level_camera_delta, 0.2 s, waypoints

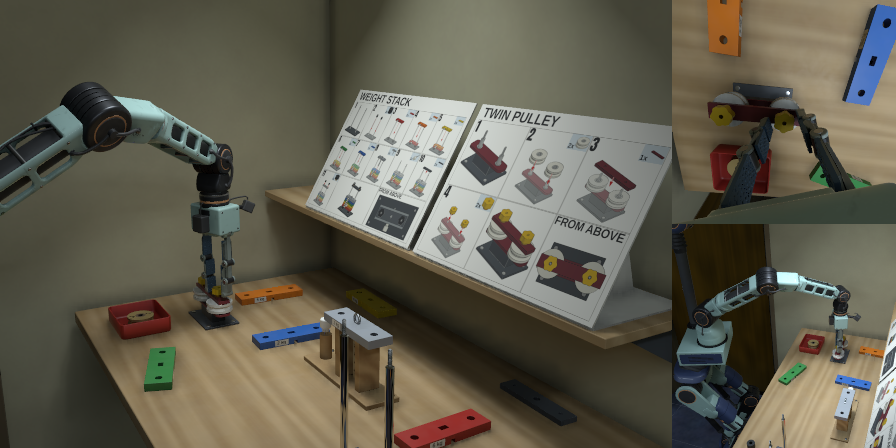R -261 531 1543, 0 100 0, 77 0 -64, 41. Camera 628, 0 25 97, 100 0 0

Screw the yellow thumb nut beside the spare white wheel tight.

R500501500500494500500
